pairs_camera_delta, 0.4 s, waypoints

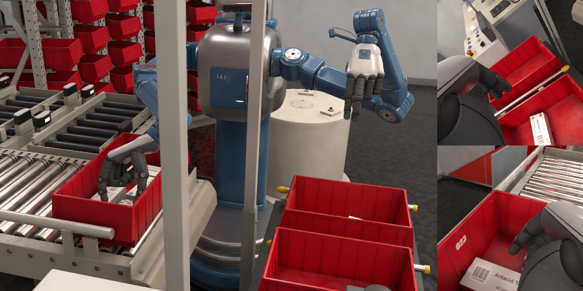R -278 149 1373, -9 99 -10, -99 -8 14, 47, tips 22 19 177, 21 113 178, 9 62 105, -14 57 94, -30 56 85. L 427 -128 1547, -1 91 42, 26 -40 88, 136, tips 21 16 175, 34 -148 177, 9 -149 178, -14 -57 94, -30 -56 85. Camera 926, 1 -91 -42

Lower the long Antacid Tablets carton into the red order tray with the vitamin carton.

R: position x=-1 y=+53 z=+25 rotation rx=-0.1 ry=+0.1 rz=+0.0 grip=+1 thumb thumb_x=+0 thumb_y=+0 thumb_z=+0 index index_x=+0 index_y=+1 index_z=+0 middle middle_x=+0 middle_y=+0 middle_z=+1 ring ring_x=+0 ring_y=+0 ring_z=-1 little little_x=+0 little_y=+0 little_z=+0 | L: position x=+0 y=+0 z=+0 rotation rx=-0.1 ry=+0.0 rz=+0.0 thumb thumb_x=+0 thumb_y=+0 thumb_z=+0 index index_x=+0 index_y=-1 index_z=+0 middle middle_x=+0 middle_y=+0 middle_z=+0 ring ring_x=+0 ring_y=+0 ring_z=+0 little little_x=+0 little_y=+0 little_z=+0
